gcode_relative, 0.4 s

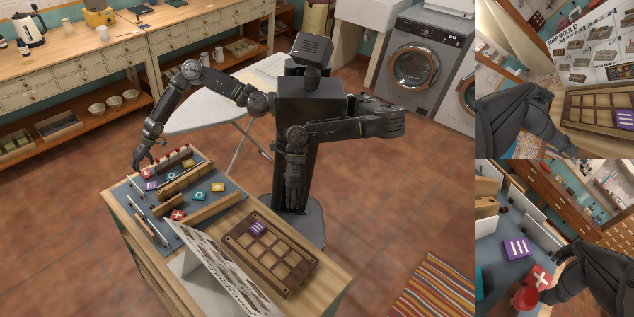R 200 -719 895, 0 0 -100, 73 -68 0, 56, tips 13 5 105, 20 73 106, 5 73 106, -8 34 55, -18 33 50. L 488 -91 1093, 0 0 -100, -100 0 0, 81, tips 13 10 103, 18 -89 104, 3 -90 105, -11 -90 102, -24 -88 86. Base. Camera 1194 -193 1936, -72 -7 -70, -8 100 -2

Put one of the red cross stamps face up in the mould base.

T1 G91 G1 X1.6 Y-0.2 Z-18.7 A0.0 B0.0 C0.0 S56.5
